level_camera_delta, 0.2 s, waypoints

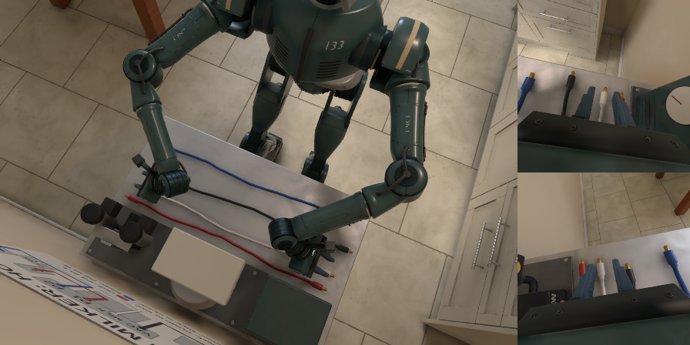R -335 1010 327, -62 74 28, 39 -1 92, 32. L 188 1001 82, 61 73 -29, -43 0 -90, 32. Base. Camera 1072, 0 94 33, 100 0 0

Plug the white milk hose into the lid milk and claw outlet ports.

R499505499501501504500 L499505498498502496500 B500500500
